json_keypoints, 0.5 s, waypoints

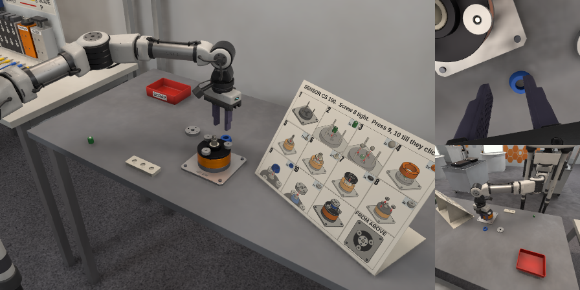R 767 -369 88, 0 0 -100, 16 99 0, 36. Base. Camera -76 -909 693, 69 46 -57, 55 -83 0
{"arm": {"points": [766.0, -368.5, 207.5, 762.1, -396.4, 87.6, 771.0, -341.6, 87.4]}, "base": [0.0, 0.0, 0.000]}

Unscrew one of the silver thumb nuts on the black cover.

{"arm": {"points": [647.0, -395.6, 253.2, 629.6, -416.4, 133.2, 664.2, -374.6, 133.2]}, "base": [-0.1, -0.2, 0.000]}
